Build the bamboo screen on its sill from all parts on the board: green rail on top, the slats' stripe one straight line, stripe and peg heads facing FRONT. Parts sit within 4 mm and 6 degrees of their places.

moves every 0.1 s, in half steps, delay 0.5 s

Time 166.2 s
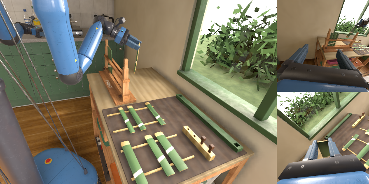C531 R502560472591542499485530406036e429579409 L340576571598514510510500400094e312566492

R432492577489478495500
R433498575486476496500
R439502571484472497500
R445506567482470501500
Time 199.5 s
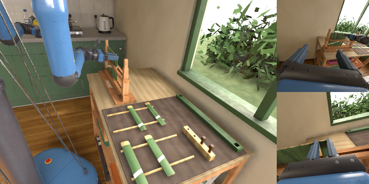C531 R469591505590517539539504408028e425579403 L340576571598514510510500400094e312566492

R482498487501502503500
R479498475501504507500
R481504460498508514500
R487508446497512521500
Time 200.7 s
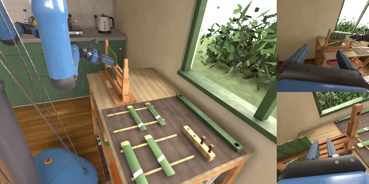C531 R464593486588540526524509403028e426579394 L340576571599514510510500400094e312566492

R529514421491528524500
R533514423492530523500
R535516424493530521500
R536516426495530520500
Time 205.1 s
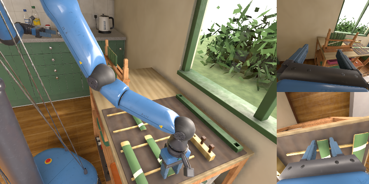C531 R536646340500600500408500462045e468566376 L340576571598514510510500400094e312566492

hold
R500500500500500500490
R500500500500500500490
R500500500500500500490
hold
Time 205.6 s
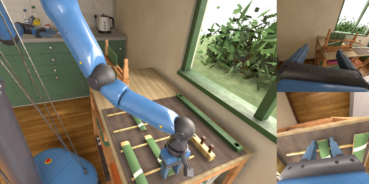C531 R536646340500600500408500462036e468566376 L340576571598514510510500400094e312566492

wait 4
R500494500
R500484500
R501470507499498497500
R501458516495496496500
R498450532493494492500
R497444549490492489500
R496440566487488485500
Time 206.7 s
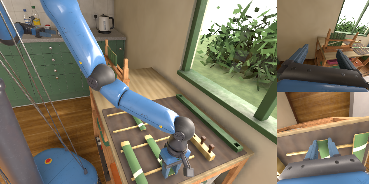C531 R536646340500600500408500462034e468566376 L340576571598514510510500400094e312566492

R496436575486486483500
R495436579485486480500
R494438581485486480500
R494438581486486478500
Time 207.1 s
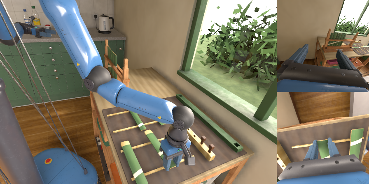C531 R537637344504600497409502459034e463570381 L340576571598514510510500400094e312566492

R494438581486486478500
R493440583487486476500
R490440584487484476500
R490438584487484476500
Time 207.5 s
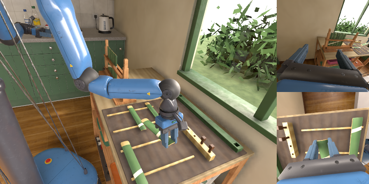C531 R536623360518597486414509450034e449576391 L340576571598514510510500400094e312566492

R491438582487484474500
R489438583488482473500
R487438582488482473500
R487440582490482474500
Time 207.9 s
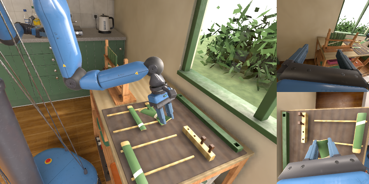C531 R534609378536591478422517439034e436579398 L340576571598514510510500400094e312566492

R484440583491482472500
R482440584489482471500
R479442585489482471500
R476444586492480470500
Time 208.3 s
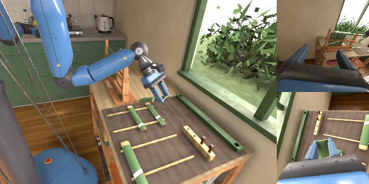C531 R532595397556579475435524428034e426579399 L340576571598514510510500400094e312566492

R474446585492480470500
R470450585491480472500
R467452586491478472500
R463454586493478473500
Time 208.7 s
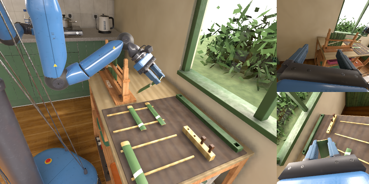C531 R528581416575562478451530418034e420579396 L340576571598514510510500400094e312566492

R456458588492478474500
R451462588492478474500
R446464585492478474500
R441468585491478476500
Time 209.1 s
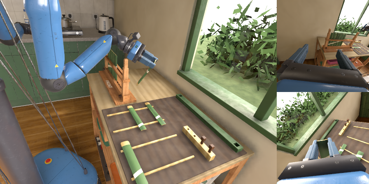C531 R522569435590542486471532410034e419579391 L340576571598514510510500400094e312566492

R438474584492478479500
R432480581491478481500
R429486578489478482500
R426494576487478485500
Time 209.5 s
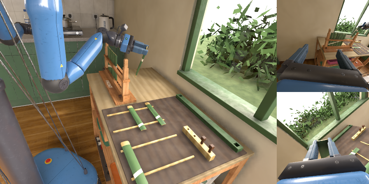C531 R512559455597522500493530405034e421579390 L340576571598514510510500400094e312566492

R425500573486476487500
R430506567486478492500
R439512558485482495500
R457512542487486499500
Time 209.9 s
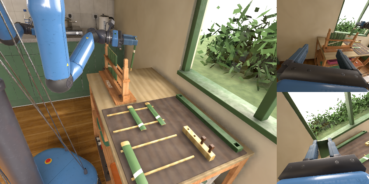C531 R497553473599506516514523404034e424579391 L340576571598514510510500400094e312566492

R473510525491492500500
R488506512496496500500
hold
R501500498
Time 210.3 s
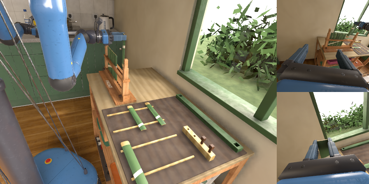C531 R480553489595498532532512406034e426579395 L340576571598514510510500400094e312566492

hold
hold
hold
R500504500
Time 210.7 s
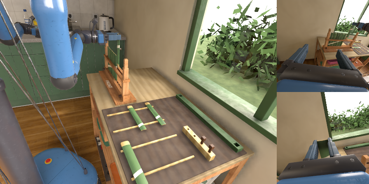C531 R473555496592500539539505408034e426579397 L340576571598514510510500400094e312566492

R498510499
R499518497
R499524497
R500536500
R499546502
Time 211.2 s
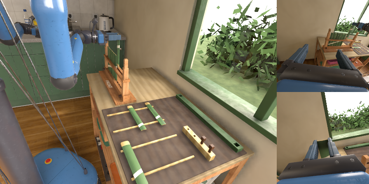C531 R473555496592500539539505408034e426579397 L340576571598514510510500400094e312566492

R498556504
R500566504
R501568503
R499564502
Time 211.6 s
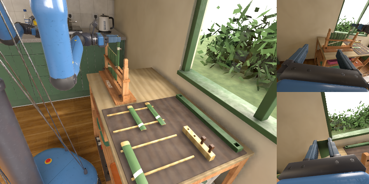C531 R473559496592500539539505408034e426579396 L340576571598514510510500400094e312566492

R499550502
R499538502
R499530502
R499526502
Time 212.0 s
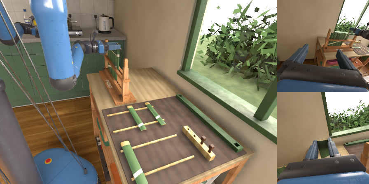C531 R473571497592500539539505408034e426579394 L340576571598514510510500400094e312566492

R500524500
R500524500
R500518500
R500512500
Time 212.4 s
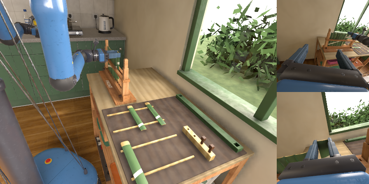C531 R473583497592500539539505408034e426579395 L340576571598514510510500400094e312566492

R500506500
hold
hold
R500500500500500500510
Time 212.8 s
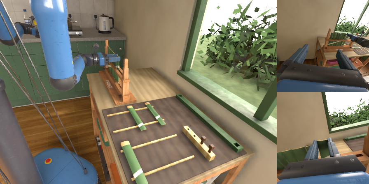C531 R473589497592500539539505408034e426579395 L340576571598514510510500400094e312566492

R500500500500500500504
hold
hold
hold
hold
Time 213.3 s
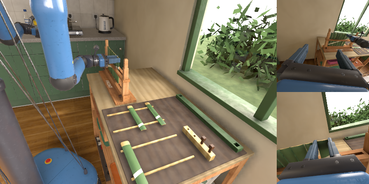C531 R473590497592500539539505408034e426579396 L340576571598514510510500400094e312566492

hold
hold
hold
hold
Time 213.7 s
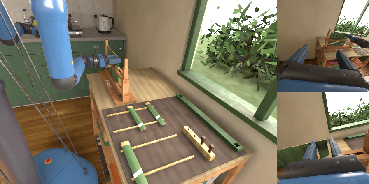C531 R473591497592500539539505408038e426579396 L340576571598514510510500400094e312566492

hold
hold
hold
hold
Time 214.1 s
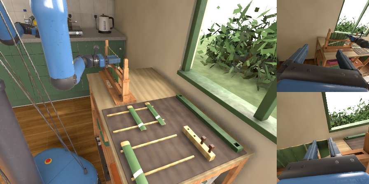C531 R473590497592500539539505408038e426579396 L340576571598514510510500400094e312566492

hold
hold
hold
hold
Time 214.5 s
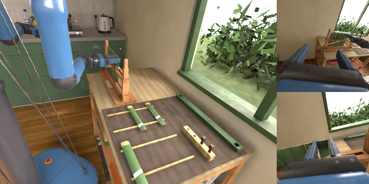C531 R473590497592500539539505408038e426579396 L340576571598514510510500400094e312566492

hold
hold
R499500497
R495498498
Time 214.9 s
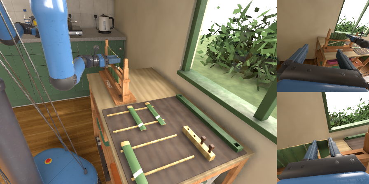C531 R473590497592500539539505408038e426579396 L340576571598514510510500400094e312566492

R489498495
R483498488499502502500
R477498478500506504500
R479502464504512511500
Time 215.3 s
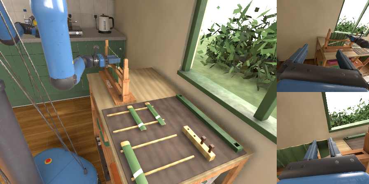C531 R473590497592500539539505408038e426579396 L340576571598514510510500400094e312566492

R485508451503516517500
R492514441503520523500
R498518433502524525500
R502520428501524527500
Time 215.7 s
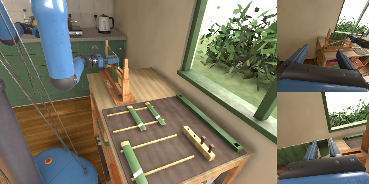C531 R470590496592500538538505408038e426579395 L340576571598514510510500400094e312566492

R507522426500524529500
R514522425501524531500
R518522422501522531500
R521520424502522529500
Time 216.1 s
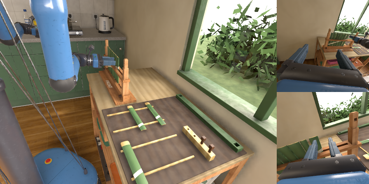C531 R467592486595511528527511404038e427579391 L340576571599514510510500400094e312566492

R525518426502522529500
R529516427505522528500
R530514430505522527500
R530512434507524527500
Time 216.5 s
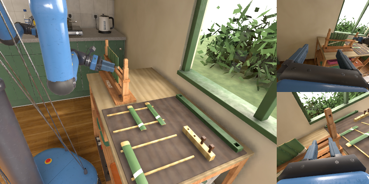C531 R468597470594533511506515401038e428578385 L340576571599514510510500400094e312566492

R531512437508526526500
R532516444509526524500
R534518450510526522500
R540520455510528522500
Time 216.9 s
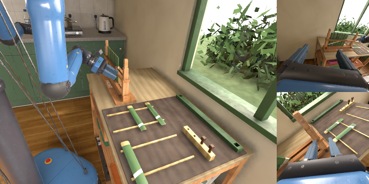C531 R474601453585553497486517402038e426576375 L340576571599514510510500400094e312566492

R545526459508530521500
R550530463509528519500
R555534466509528519500
R564538465510528522500
